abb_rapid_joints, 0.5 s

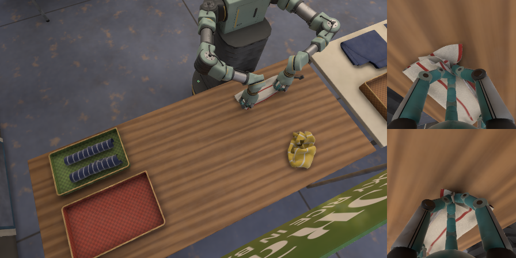R joints 100 32 -115 98 119 -82 -98, 514 -170 17, 1 0 -100, -100 -8 -1, 4, tips 0 -5 147, 10 8 146, -11 6 145. L joints 88 23 -96 98 -123 100 49, 492 72 17, 0 -1 -100, 100 8 0, 1, tips 0 9 146, 0 -7 142, -9 -5 146. Torso joints 257. Base. Camera 962 -722 1203, -34 16 -93, 41 91 1
T_ROB_R: MoveAbsJ [100.4,32.4,-115.0,98.0,119.4,-82.1,-98.2], vmax, fine, tool0;
T_ROB_R: g_MoveTo 4.1;
T_ROB_R: Set_thumb [0.0,-4.7,147.2];
T_ROB_R: Set_index [10.1,8.3,146.2];
T_ROB_R: Set_middle [-11.0,5.6,144.7];
T_ROB_L: MoveAbsJ [88.3,23.2,-96.3,97.9,-123.2,99.6,48.7], vmax, fine, tool0;
T_ROB_L: g_MoveTo 1.2;
T_ROB_L: Set_thumb [0.0,8.9,146.2];
T_ROB_L: Set_index [0.3,-6.7,141.6];
T_ROB_L: Set_middle [-8.9,-4.9,146.1];
Set_torso [257.4];
Set_base [0.0,0.0,0.0];

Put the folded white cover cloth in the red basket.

T_ROB_R: MoveAbsJ [103.3,32.7,-115.0,99.5,122.6,-84.3,-96.8], vmax, fine, tool0;
T_ROB_R: g_MoveTo 7.7;
T_ROB_R: Set_thumb [0.0,14.7,134.7];
T_ROB_R: Set_index [-12.1,-7.0,130.8];
T_ROB_R: Set_middle [7.1,-4.0,132.8];
T_ROB_L: MoveAbsJ [90.7,23.3,-95.8,99.4,-122.1,101.8,48.9], vmax, fine, tool0;
T_ROB_L: g_MoveTo 5.7;
T_ROB_L: Set_thumb [0.0,-8.4,136.1];
T_ROB_L: Set_index [-9.4,4.9,133.3];
T_ROB_L: Set_middle [11.8,6.7,131.2];
